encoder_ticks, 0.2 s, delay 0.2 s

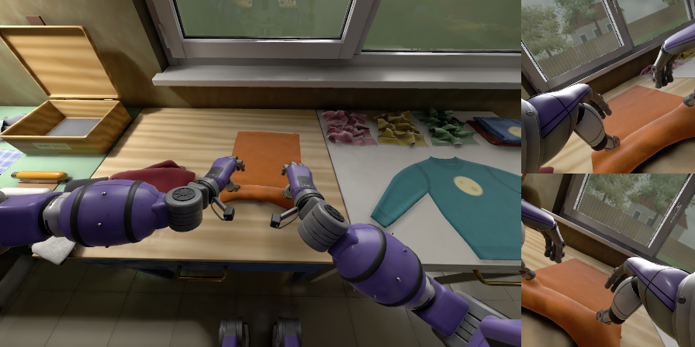R joints 35 34 -47 130 -22 -67 68, 464 -76 856, 45 16 -88, 89 -7 45, 44, tips 15 17 125, 21 76 125, 4 77 126, -13 77 122. L joints 84 51 -97 125 -15 -57 101, 484 68 853, 39 -27 -88, -88 16 -44, 43, tips 15 -18 124, 21 -76 125, 4 -76 125, -13 -77 121. Torso joints 421. Base. Head 0 53. Camera 164 0 1294, 61 0 -79, 0 -100 0
2448,2437,1513,3524,1800,1283,2821,44,15,17,125,21,76,125,4,77,126,-13,77,122,3002,2632,940,3471,1880,1399,3201,43,15,-18,124,21,-76,125,4,-76,125,-13,-77,121,421,0,0,2048,2048,2647

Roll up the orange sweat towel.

2350,2439,1481,3541,1648,1312,2881,46,14,17,125,21,77,125,4,77,126,-13,77,122,2922,2652,915,3501,1731,1365,3255,45,15,-17,124,21,-77,125,4,-76,125,-12,-77,121,421,0,0,2048,2048,2647
